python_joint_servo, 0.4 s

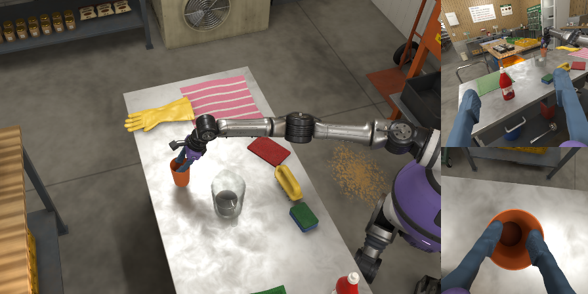R joints 68 75 -35 28 -124 71 3, 381 -921 120, 28 -39 -88, -82 -57 0, 35. L joints 42 33 1 144 -88 70 14, 332 113 364, 33 -94 -7, -94 -33 8, 100. Torso joints 160. Camera 1210 -324 1437, -57 -30 -77, -46 89 -1
right.servo_j([1.190, 1.314, -0.615, 0.492, -2.158, 1.246, 0.044])
right.gripper.move(0.035)
left.servo_j([0.734, 0.584, 0.021, 2.505, -1.537, 1.223, 0.242])
left.gripper.move(0.100)
torso.move(0.160)

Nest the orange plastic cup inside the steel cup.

right.servo_j([1.403, 1.336, -0.640, 0.630, -2.294, 1.454, 0.085])
right.gripper.move(0.042)
